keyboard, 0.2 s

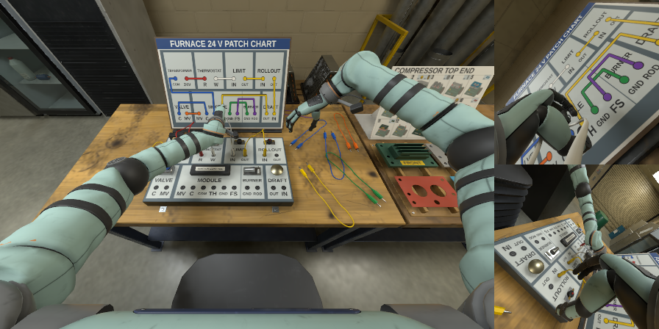R 180 378 420, -1 100 0, -100 -1 0, 55, tips 13 6 104, 20 73 105, 5 73 105. L -107 481 612, -1 77 64, 0 64 -77, 12, tips 14 -22 91, 14 -57 92, 5 -36 60. Base. Head 0 49. Camera 571, 0 81 58, 100 0 0

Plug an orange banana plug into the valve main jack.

L> z9 middle 0 0 1
